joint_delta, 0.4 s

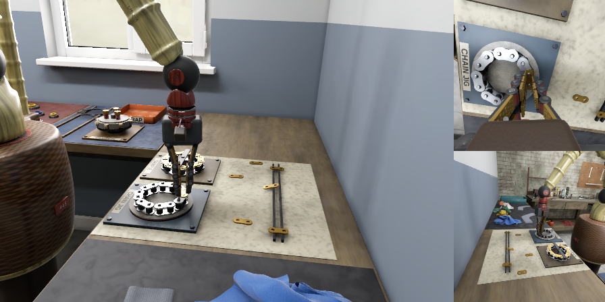R joints -1 12 40 95 0 32 -104, 541 7 860, 0 0 -100, 97 25 1, 11. Torso joints 209. Base. Camera 749 -735 1261, -13 92 -37, 99 15 4

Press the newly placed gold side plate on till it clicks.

R501508502496500498499500 T499
